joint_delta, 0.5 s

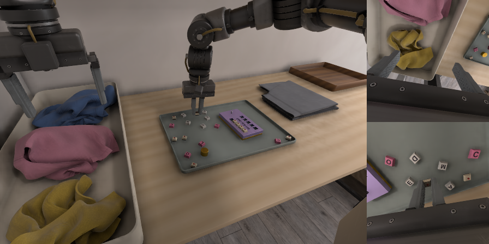R joints 96 46 -116 79 -69 8 161, 563 -434 46, 0 0 -100, 60 80 0, 14. L joints 120 -11 -116 70 -70 39 149, 550 -35 251, 0 0 -100, -36 -93 0, 110. Torso joints 689. Camera 192 21 423, 56 -58 -59, -71 -70 1

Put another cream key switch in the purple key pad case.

R568651467662480466393486
